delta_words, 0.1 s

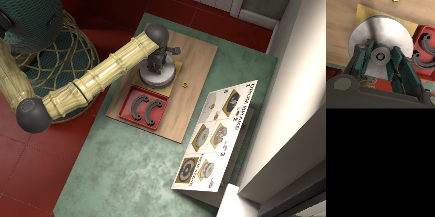R -10 1646 772, 1 100 0, -36 0 -93, 38. Camera 1766, 1 94 34, 100 -1 0

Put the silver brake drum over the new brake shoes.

R left 1 down 4 tipaway 0 close 38
